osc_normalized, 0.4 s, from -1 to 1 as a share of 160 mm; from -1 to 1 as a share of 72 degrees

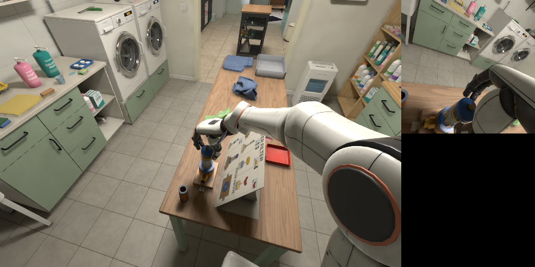R 472 412 199, 1 0 -100, 31 95 0, 65, tips 22 23 176, 34 109 178, 9 109 178, -14 57 94, -30 55 85. Camera 12 196 817, 62 33 -71, 47 -88 0

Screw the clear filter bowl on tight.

[0.003, -0.005, 0.003, 0.001, -0.002, 0.445, 0.05, 0.000, 0.000, 0.000, 0.000, 0.000, 0.000, 0.000, 0.000, 0.000, 0.000, 0.000, 0.000, 0.000, 0.000, 0.000]
